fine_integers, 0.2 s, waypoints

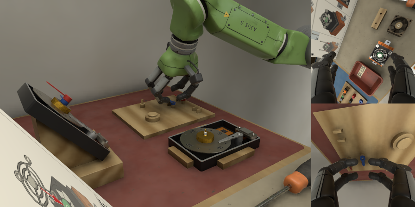R 354 -600 34, -19 -36 -91, 90 -44 -1, 21, tips 18 -17 131, 18 19 130, -18 20 131, -18 -20 131. L 611 -56 148, 39 -19 -90, -92 -10 -38, 126, tips 18 74 147, 18 -74 147, -18 -74 147, -18 74 147. Camera 887 -235 273, -74 -57 -37, -60 80 -3
35372,-60028,3364,24419,15217,-5262,2053,1845,-1736,13079,1842,1918,13042,-1842,1976,13053,-1842,-1972,13057,61066,-5648,14753,-21373,20104,-6420,12610,1842,7401,14657,1842,-7408,14653,-1842,-7408,14653,-1842,7409,14653

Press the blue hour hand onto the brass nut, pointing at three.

35434,-60027,2762,24384,15165,-5218,1516,1845,-1631,13071,1842,1428,13043,-1842,1486,13054,-1842,-1482,13058,61065,-5637,14758,-21372,20105,-6418,12610,1842,7402,14656,1842,-7410,14652,-1842,-7410,14652,-1842,7410,14652
